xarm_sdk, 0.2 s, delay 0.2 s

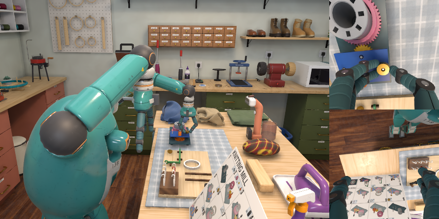R 307 -257 1218, 0 0 -100, 0 100 0, 126, tips 0 -75 146, 12 74 147, -12 74 147. L 439 443 959, 1 0 -100, 100 -9 1, 18, tips 0 18 144, 12 -18 146, -12 -17 146. Base. Camera 435 -990 1540, -9 95 -30, 100 9 1
right.set_servo_cartesian([306.7, -257.2, 1218.3, 179.8, 0.2, 179.9])
right.set_gripper_position(850)
right.move_thumb(0.0, -74.9, 145.6)
right.move_index(11.5, 73.7, 146.7)
right.move_middle(-11.5, 73.7, 146.7)
left.set_servo_cartesian([439.4, 443.0, 958.7, 179.6, 0.1, 85.1])
left.set_gripper_position(123)
left.move_thumb(0.0, 18.0, 144.2)
left.move_index(11.5, -17.7, 146.1)
left.move_middle(-11.5, -17.0, 146.1)
base.move(0.0, 0.0, 0.0)

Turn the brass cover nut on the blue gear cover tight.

right.set_servo_cartesian([306.8, -256.9, 1217.9, 179.8, 0.2, 179.9])
left.set_servo_cartesian([439.0, 442.2, 958.0, 179.7, 0.1, 62.2])
left.set_gripper_position(3)
left.move_thumb(0.0, -6.0, 132.2)
left.move_index(11.5, 2.3, 137.1)
left.move_middle(-11.5, 4.2, 137.4)
